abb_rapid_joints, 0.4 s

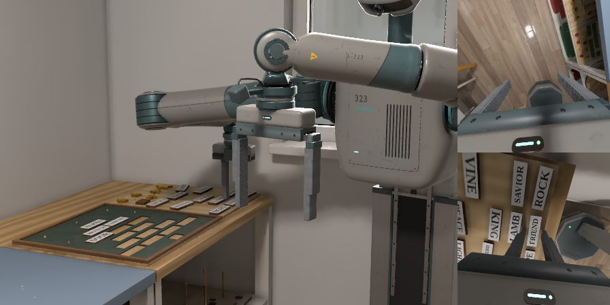R joints 79 59 112 128 -78 -84 -24, -69 -608 34, 0 0 -100, -28 96 0, 41. L joints 103 18 -90 70 100 -98 53, 709 92 272, 0 0 -100, 0 -100 0, 128. Torso joints 674. Camera 1659 752 572, -77 -61 -18, -62 78 0
T_ROB_R: MoveAbsJ [79.0,58.5,112.4,127.5,-77.5,-83.6,-24.1], vmax, fine, tool0;
T_ROB_R: g_MoveTo 41.3;
T_ROB_L: MoveAbsJ [102.5,17.7,-89.6,69.6,99.8,-98.0,52.7], vmax, fine, tool0;
T_ROB_L: g_MoveTo 128.0;
Set_torso [674.4];

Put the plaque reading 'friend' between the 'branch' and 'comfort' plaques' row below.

T_ROB_R: MoveAbsJ [78.8,58.4,114.3,127.2,-76.4,-81.8,-23.6], vmax, fine, tool0;
